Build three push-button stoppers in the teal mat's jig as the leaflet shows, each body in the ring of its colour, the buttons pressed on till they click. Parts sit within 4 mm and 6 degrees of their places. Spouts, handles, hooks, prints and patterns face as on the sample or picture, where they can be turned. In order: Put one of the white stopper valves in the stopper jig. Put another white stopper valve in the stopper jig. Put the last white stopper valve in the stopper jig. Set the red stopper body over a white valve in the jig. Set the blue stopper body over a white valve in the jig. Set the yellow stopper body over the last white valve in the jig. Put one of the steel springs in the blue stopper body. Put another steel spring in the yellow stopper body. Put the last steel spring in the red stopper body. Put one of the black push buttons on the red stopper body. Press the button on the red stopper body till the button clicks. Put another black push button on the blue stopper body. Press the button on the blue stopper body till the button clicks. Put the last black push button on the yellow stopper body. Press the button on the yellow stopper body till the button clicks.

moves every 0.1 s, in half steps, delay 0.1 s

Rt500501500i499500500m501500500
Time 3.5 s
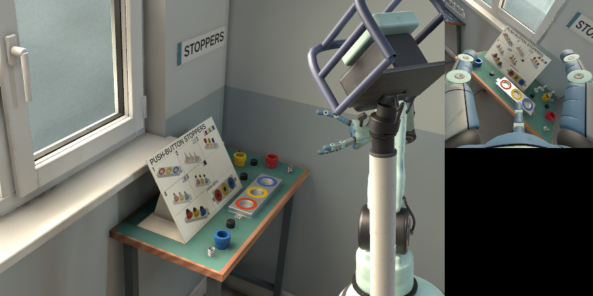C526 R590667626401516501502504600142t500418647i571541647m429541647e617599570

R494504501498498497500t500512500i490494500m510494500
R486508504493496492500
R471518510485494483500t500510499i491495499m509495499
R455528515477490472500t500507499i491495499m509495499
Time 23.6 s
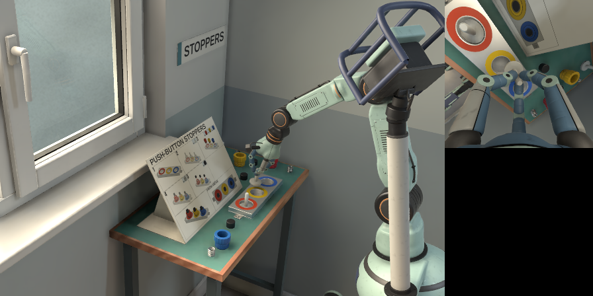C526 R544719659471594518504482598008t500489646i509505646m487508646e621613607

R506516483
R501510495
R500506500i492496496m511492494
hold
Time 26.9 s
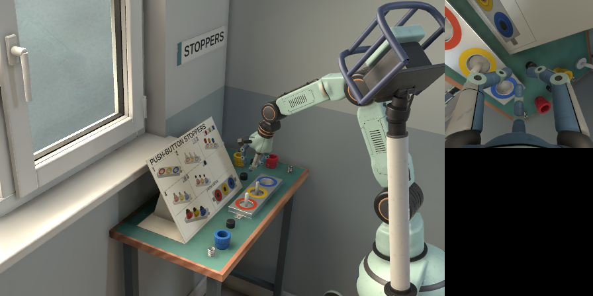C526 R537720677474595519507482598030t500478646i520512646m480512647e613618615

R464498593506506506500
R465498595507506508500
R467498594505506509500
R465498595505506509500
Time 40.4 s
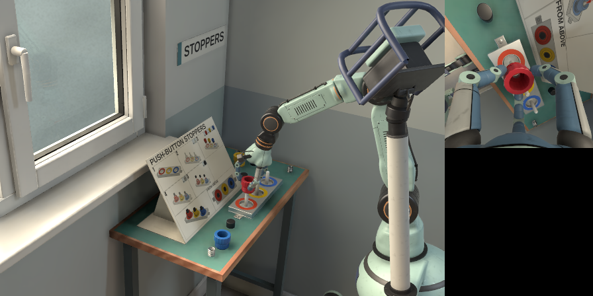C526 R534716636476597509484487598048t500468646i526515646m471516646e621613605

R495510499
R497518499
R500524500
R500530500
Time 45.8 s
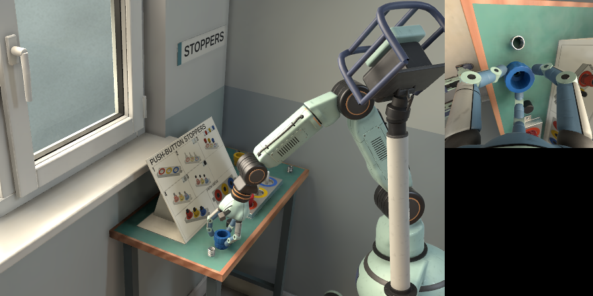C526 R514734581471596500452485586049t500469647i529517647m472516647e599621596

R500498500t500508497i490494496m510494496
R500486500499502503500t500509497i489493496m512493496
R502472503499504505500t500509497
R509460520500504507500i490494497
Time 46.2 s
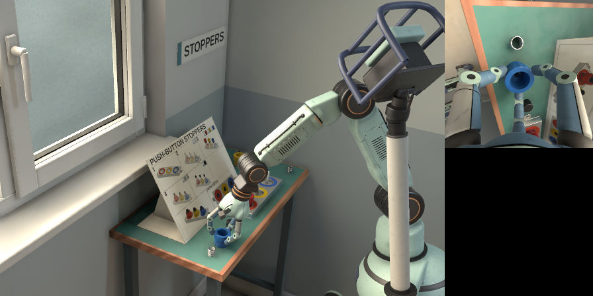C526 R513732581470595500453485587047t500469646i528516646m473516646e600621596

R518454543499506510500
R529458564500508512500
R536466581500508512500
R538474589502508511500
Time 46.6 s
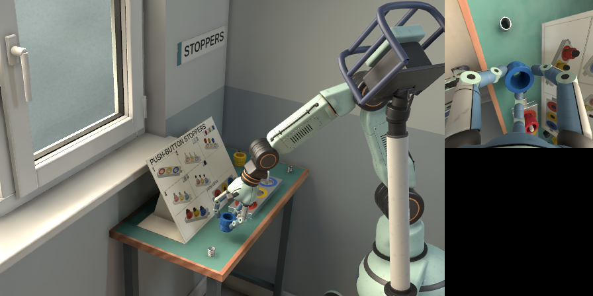C526 R518723592462593502458482589047t500469646i528516646m473516646e611616599

R539480591503510510500
R538484589503510510500
R538484589504510507500
R539484591505510504500
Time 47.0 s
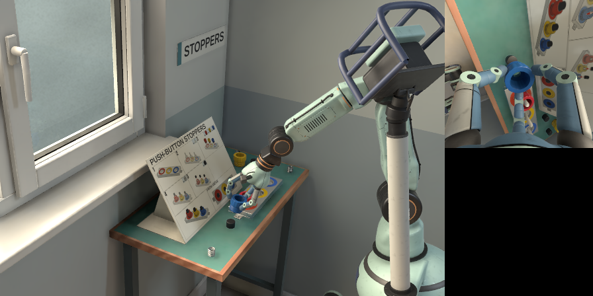C526 R527718612455589506466477591047t500469646i528516646m473516646e624611602

R539486591504510502500
R538486592504510500500
R536484593503510498500
R538484592501510495500
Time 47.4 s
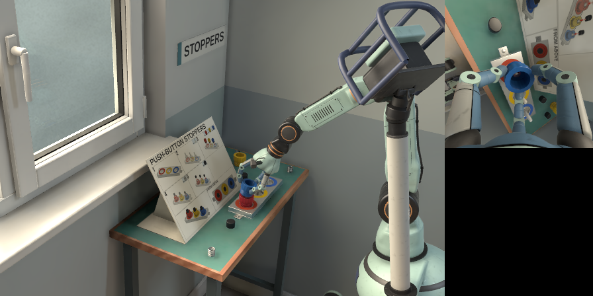C526 R536715632455588512473474593047t500469646i528516646m473516646e631610601

R538484592501510490500
R538486592500510488500
R536486593497510488500
R537488594496510486500
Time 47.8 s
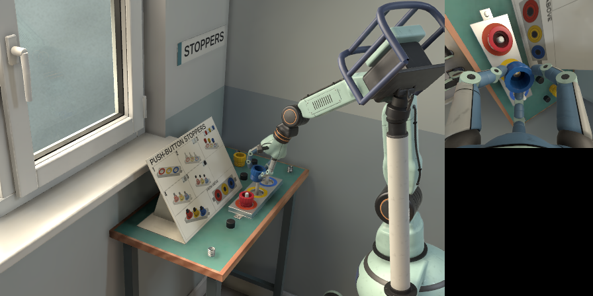C526 R546711655463592514479477595047t500469646i528516646m473516646e630610601

R536494593495510484500
R533504583494508485500
R529512573493506488500
R519520549495506491500
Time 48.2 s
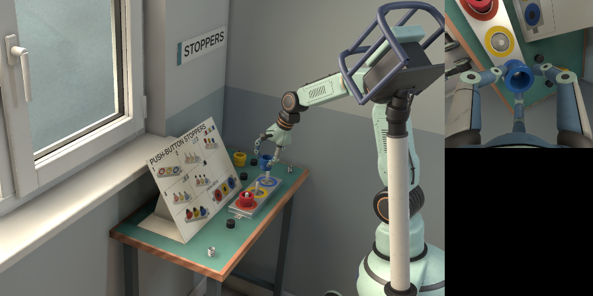C526 R553711671472595511482484597047t500469646i528516646m473516646e625612607

R510524524496504493500
R503518510
R501512502
R500504500502500499500
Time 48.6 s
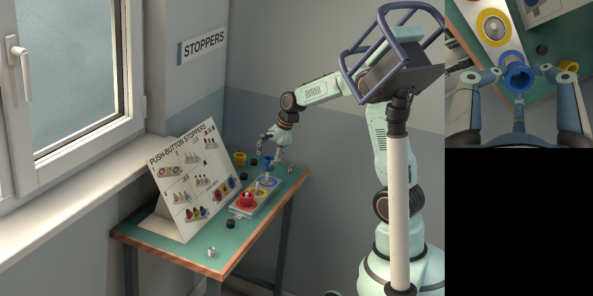C526 R555715676476597509484487598047t500469646i528516646m473516646e621614612

hold
hold
R499500498
hold
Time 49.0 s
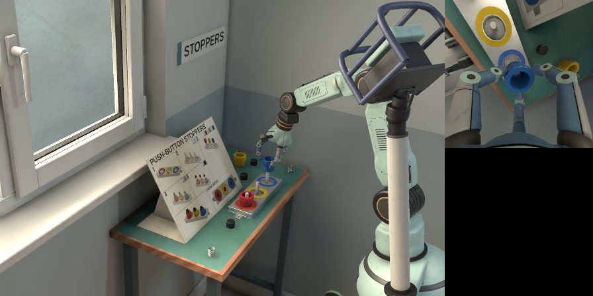C526 R555716676476597509484487598047t500469646i528516646m473516646e620614612

R500504500
R499508503497500499500
R499512503
R500520500
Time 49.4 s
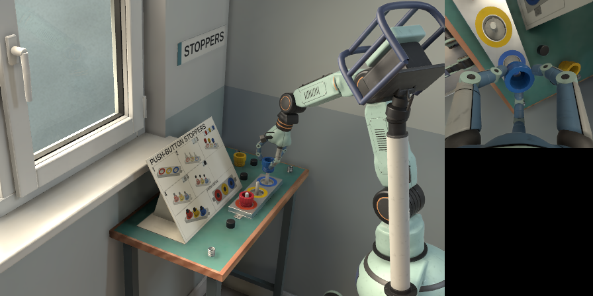C526 R555717677476597508484488598047t500469646i528516646m473516646e620615613

R500528500
R500534500
R500538500
R500538500
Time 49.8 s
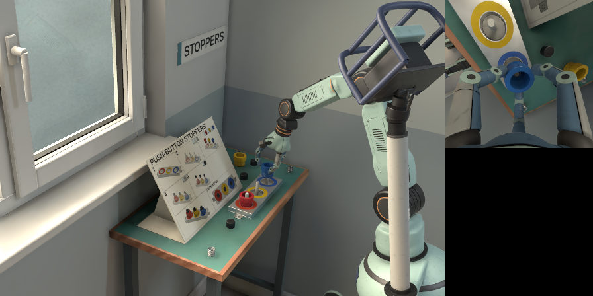C526 R555723677476597508484488598047t500469646i528516646m473516646e618616615

R500532500
R500524500
R500516500
R500510500t500506498i492496498m508494497
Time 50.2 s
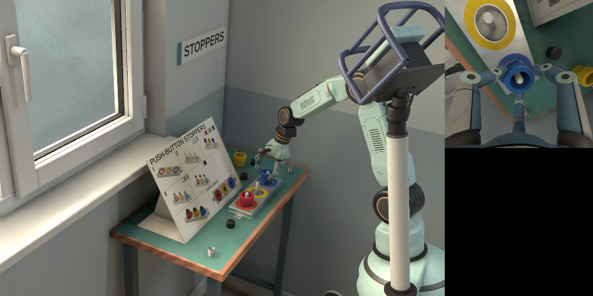C526 R555730677477597508484488598047t500469646i528516646m473516646e616617618

R500506500t500502499i497499499m503498499
Rt500499500i501500500m499501500
Rt500497500i503502500m497502500
Rt500495500i504502500m496503500
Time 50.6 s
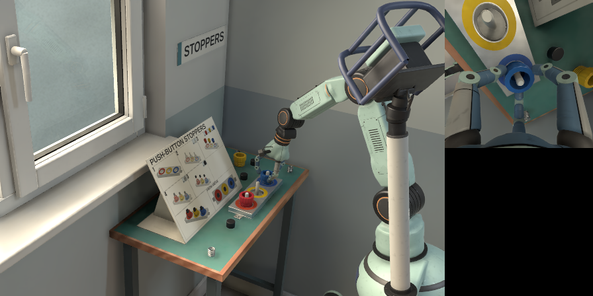C526 R555731677476597508484488598050t500468646i529516646m472516646e615618618

Rt500493500i506504500m493504500
Rt500495500i503502500m495503500
Rm497501500
hold
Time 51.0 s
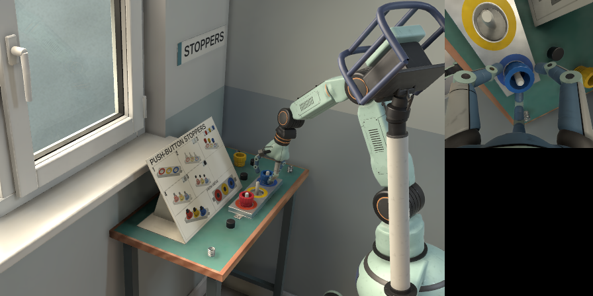C526 R555731677476597508484488598063t500461646i534519646m466520647e615618618

hold
R502486499
R503470501501500502500
R501458509506500506500
R491454524508500509500t500498500i502502500m498501500
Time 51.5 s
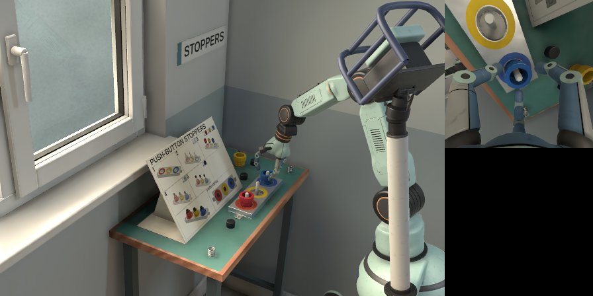C526 R555727677475596509484487598063t500461646i534519646m466520647e616617617

R476460549508502509500
R461472572508502509500
R455486585507500508500
R451494587
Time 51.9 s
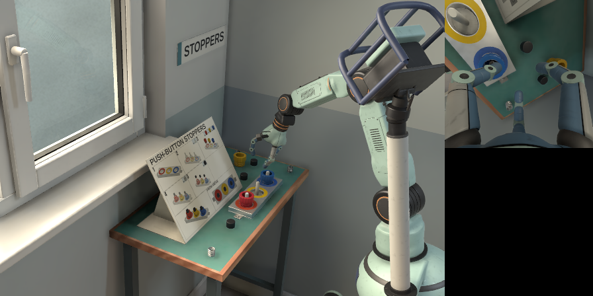C526 R549719689469594515486480597066t500459646i536521646m464520646e616617618

R449502588500500500500
R448508586498500497500
R452518577495500496500
R459524564495500496500
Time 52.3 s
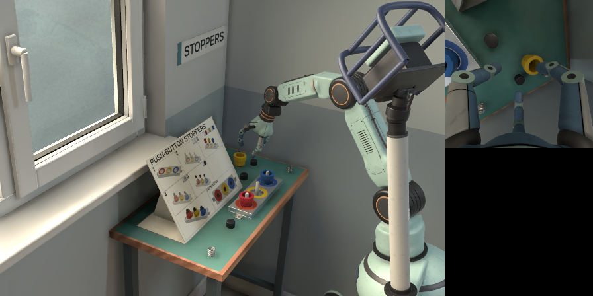C526 R538720709470595513485482597067t500459646i536521646m464521646e607628633

R469526542495500496500
R480524521
R491518508500500500500
R497510502
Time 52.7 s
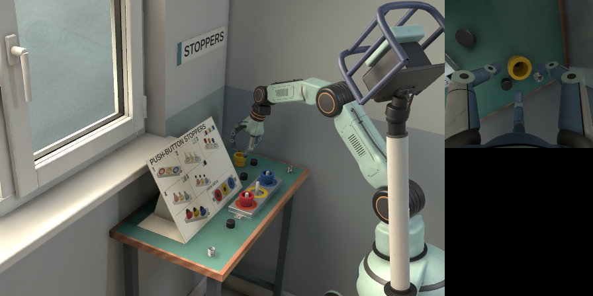C526 R533725716473596510485485598067t500459646i536521646m464521646e600640643

R498504501
hold
hold
R497512502
R493526504
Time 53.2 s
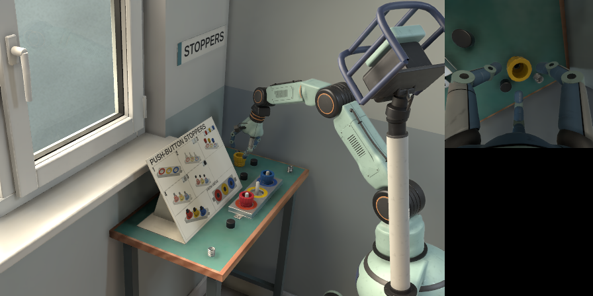C526 R532726717473596510485485598067t500459646i536521646m464521646e600640644

R489532504
R489532504t500505500i496498500m504498500
R492526502
R496514500m504498500
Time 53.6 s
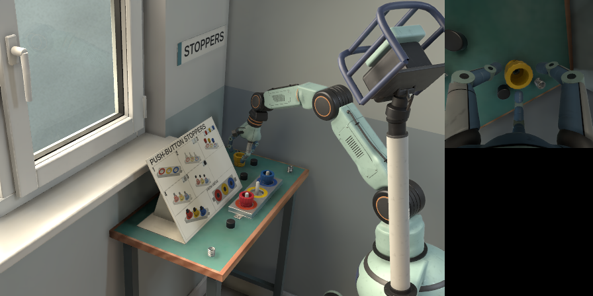C526 R530733718473596510485485598065t500460646i535521646m465520646e598644646

R500506500t500505500i497498500m504498500
Ri497498500m504498500
Rt500505500i497498500m504498500
Rt500505500i497498500m504497500
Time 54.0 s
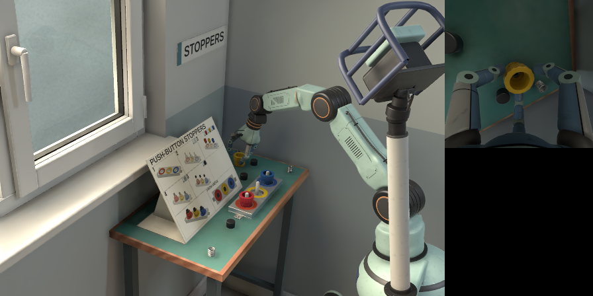C526 R530735718473596510485485598054t500466646i531518646m470518647e597645646

Rt500499500i497498500m500499500
Rt500502499m503498499
R500498500t500505498i494496498m507495497
R501486497501500502500t500510497i490494497m512494496
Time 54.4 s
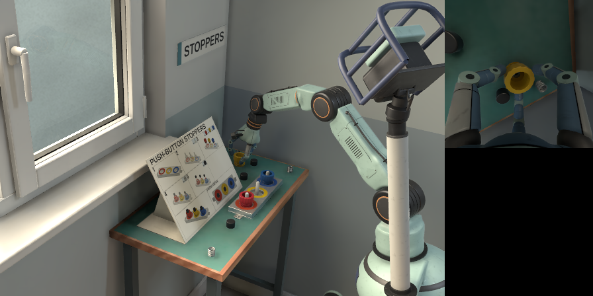C526 R530734718473596510485485598050t500468646i529517646m471516646e597645646

R501472490503500505500
R508464470509500511500m511494497
R514462445514500515500i490495497
R520462423515500514500m510493497
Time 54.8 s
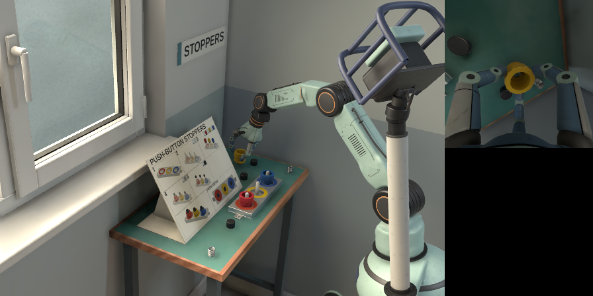C526 R531728713467593515486479597049t500469646i529516646m472517646e600639642

R524466411515502514500
R525470404510502513500
R527474403505500509500
R525476404499498503500
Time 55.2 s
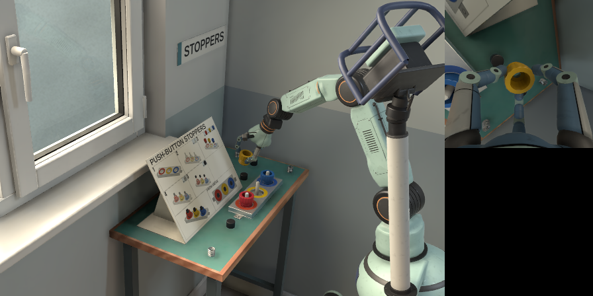C526 R536721694458587525490468594049t500469646i528516646m472517646e610622624

R524476407494498497500
R524476407488500488500
R523478405484500481500
R521484413482498478500
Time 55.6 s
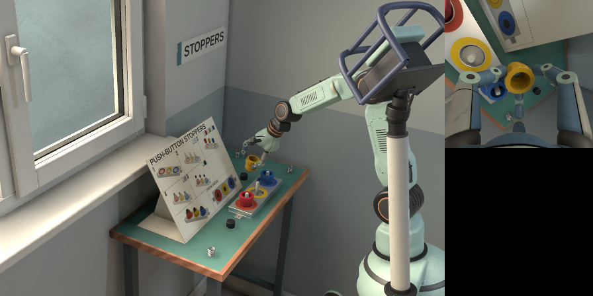C526 R541716672461590520488473596049t500469646i528516646m472516646e619614611

R518488424482498478500
R514498445487500482500
R508506465492500486500
R503510485495500491500
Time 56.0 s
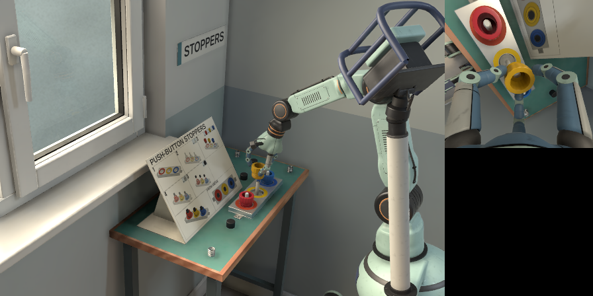C526 R544714657473596511485485598049t500469646i528516646m472516646e623612606

R501510497
hold
hold
hold
R499504498499500503500
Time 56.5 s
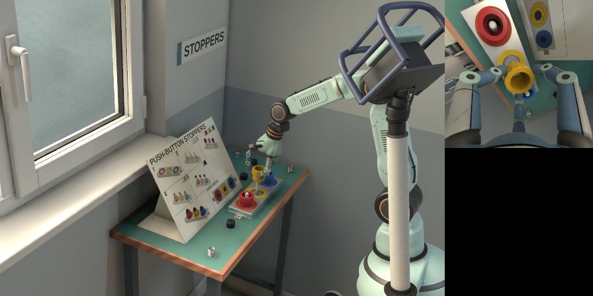C526 R545716656476597509484487598049t500469646i528516646m472516646e622613607

R499508498500500504500
R499512498502500503500
R500520500
R500530500
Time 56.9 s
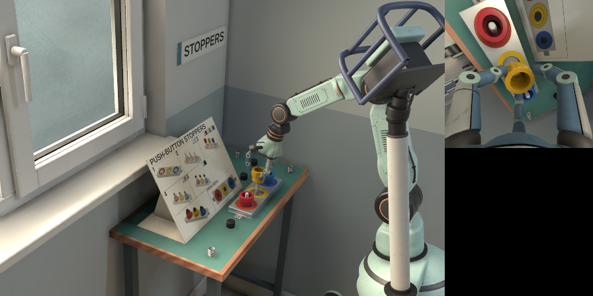C526 R544717656474596510484486598049t500469646i528516646m472516646e622613607

R500536500
R500538500
R500536500
R500532500
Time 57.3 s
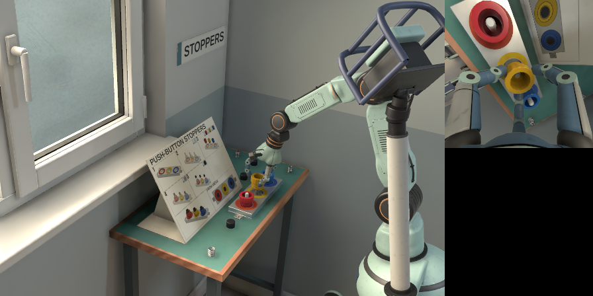C526 R544725656474596510484486598049t500469646i528516646m472516646e619614609

R500526500m510492496
R500518500
R500512500t500506499i493496498m507494498
Rt500502499i498499499m503498499
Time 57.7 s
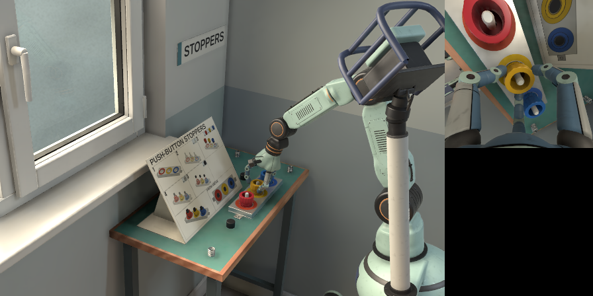C526 R544731656474596510484486598049t500469646i528516646m472516646e616615611

Rt500499500i501501500m499501500
Rt500497500i503502500m497502500
Rt500495500i504502500m496503500
Rt500494500i505503500m495503500
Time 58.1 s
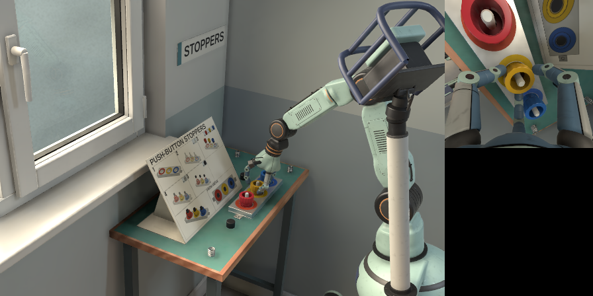C526 R544731656474596510484486598052t500467646i530517646m470517646e616616611

Ri503502500m497502500
hold
hold
hold
R502486499
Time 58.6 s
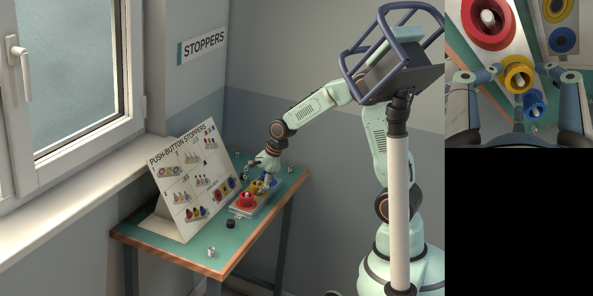C526 R544731656474596510484486598063t500461646i534520646m466520646e616616611

R507470500500502500500
R516458511499506503500
R526458529499508503500t500505500i496497500m505497500
R541470555501512502500t500511500i490494500m510494500
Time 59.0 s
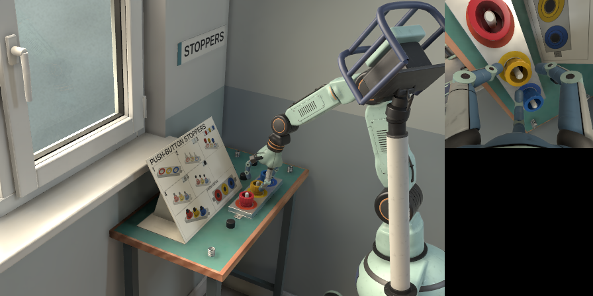C526 R546726657473596510487486598063t500461646i534520646m466520646e620614609

R552486576503516501500t500511500m510494500
R557498585503516498500t500501500i499500500m501499500
R555506586502516496500t500504499i495497499m506497498
R554510589500516493500t500504500i497498500m503498500
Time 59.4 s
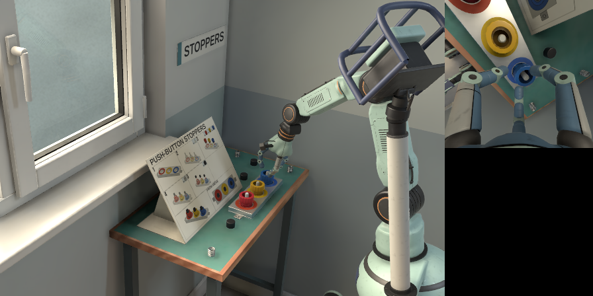C526 R557721672474595514497485599043t500471646i526515646m475515647e622613610

R555512590498516489500t500503499i497498499m504498499
R554514589494516485500t500505499i494496498m507496498
R553516590489516481500t500501500i499500500m501500500
R547518584485514479500t500503499i496498499m503498499
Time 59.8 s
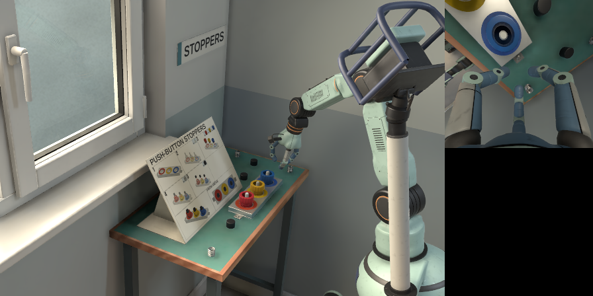C526 R570724691482597514508487599035t500474645i522513645m479512645e619617619

R543520572482512478500t500499501i501501501m499501501
R530520552485510483500t500502499i497498499m504498499
R518520531491506489500t500499501i501500501m499500501
R508516514497504495500t500499501i502501501m497501501
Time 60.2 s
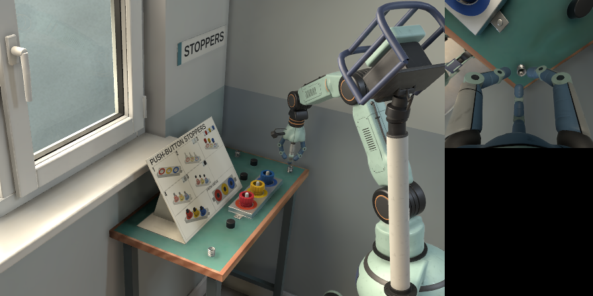C526 R580729707498600501516499599030t500476645i520512645m482511645e614627637

R502512503
R500506500i502501501m497502501
hold
hold
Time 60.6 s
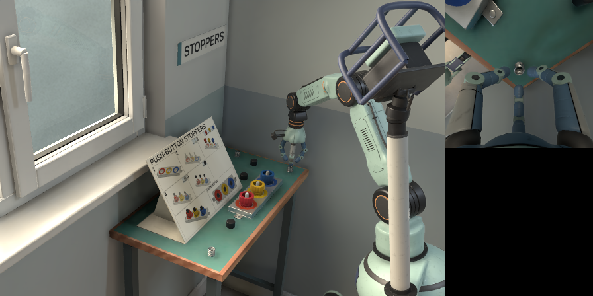C526 R581731708500600500518500598035t500474647i522513646m478513646e613628638

R498508501499498498500
R497518502
R497526502
R500526500t500505500i496498500m504498500
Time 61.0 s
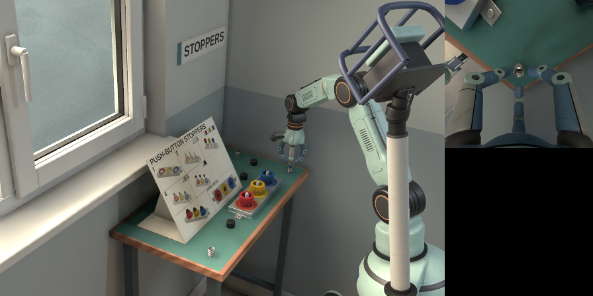C526 R580733709501600500517500599036t500474647i523513646m478513646e612629639

R500520500
R500510500t500505500i496498500m504497500
Rt500505500i496498500m504497500
Rt500505500i496498500m504497500
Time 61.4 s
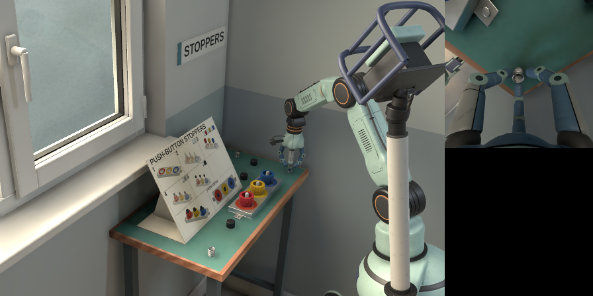C526 R580737708501600500517500599026t500480647i519511646m482511647e612630640

Rt500505500i496498500m504498500
Rt500505500i496498500m505498500
Rt500501499i498499499m502499499
Rt500504498i494496497m506496497
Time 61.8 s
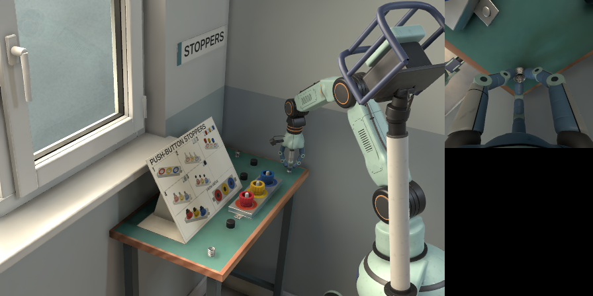C526 R580737708501600500517500599019t500484647i516510647m485509647e612630640

R499498498t500507496i490494494m510494494
R498486497505500504500t500509496i489494494m511493494
R496472493512500509500
R486462476526500517500t500508496
